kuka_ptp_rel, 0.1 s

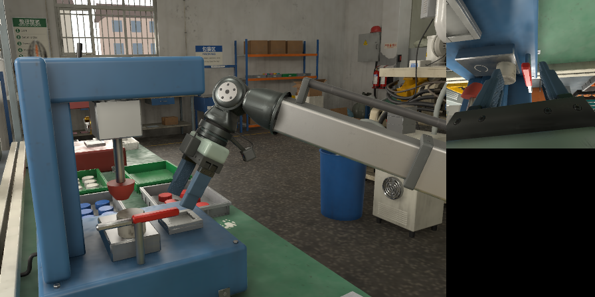R joints 53 107 204 216 20 -84 -53, 693 -717 232, 50 -8 -86, -1 99 -10, 60. Camera 934 -29 477, -43 -88 -21, -90 44 -3

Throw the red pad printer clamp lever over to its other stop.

PTP_REL {A1 -0.02, A2 -0.05, A3 0.6, A4 0.6, A5 0.05, A6 -0.01, A7 0.25}
GRIP(50.3)
